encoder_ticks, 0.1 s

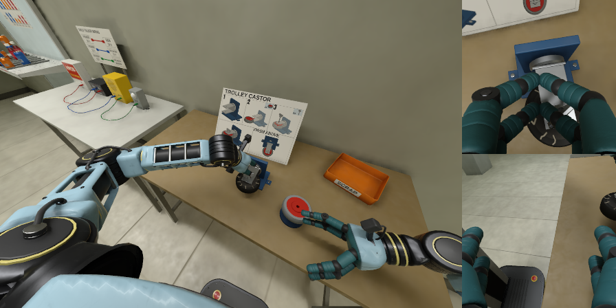R joints 0 70 -18 128 127 -61 20, 307 -109 1013, -16 90 -40, 98 12 -13, 112, tips 19 -66 131, 19 66 131, -19 66 131, -19 -66 131. L joints 57 50 -67 121 -137 73 -39, 515 124 973, 56 -18 -81, -30 -95 0, 0, tips 18 7 130, 19 -6 131, -19 -6 130, -19 8 130. Torso joints 733. Base. Camera 129 30 1435, 65 26 -71, 38 -93 0
2047,2846,1841,3508,3491,1358,2281,112,19,-66,131,19,66,131,-19,66,131,-19,-66,131,2694,2617,1283,3428,488,2882,1601,0,18,7,130,19,-6,131,-19,-6,130,-19,8,130,733,0,0,2048

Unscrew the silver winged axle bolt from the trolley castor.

2050,2845,1840,3507,3490,1357,2282,112,19,-66,131,19,66,131,-19,66,131,-19,-66,131,2679,2643,1280,3487,475,2899,1630,0,18,5,129,19,-3,129,-19,-4,129,-19,4,129,733,0,0,2048
